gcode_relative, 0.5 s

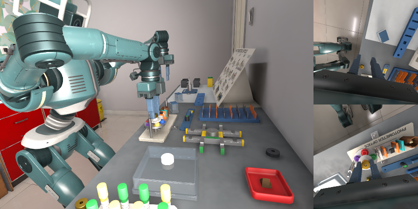R 430 -58 78, 0 0 -100, 19 98 0, 24. L 372 303 147, -1 0 -100, 100 0 -1, 30. Base. Camera 633 -615 290, -31 91 -29, 95 30 -8

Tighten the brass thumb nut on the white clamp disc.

T1 G91 G1 X-0.2 Y0.1 Z0.7 A-0.1 B0.2 C-55.8 S0.0
